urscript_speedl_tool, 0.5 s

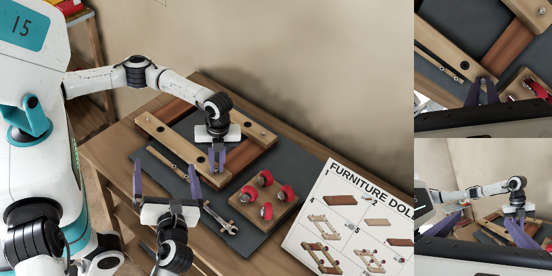R -100 821 674, -15 7 99, 95 29 13, 128. L 38 1003 826, 1 100 0, 100 0 4, 16. Base. Camera 1076, 1 73 69, 100 -1 0

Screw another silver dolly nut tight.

speedl(in_tool([0.000, 0.000, 0.000, 0.00, 0.00, 0.00]), a=5) # right
rq_move(0) # right
speedl(in_tool([0.000, 0.000, 0.000, 0.00, 0.00, 0.00]), a=5) # left
rq_move(237) # left
set_base([0.000, 0.000, 0.000])
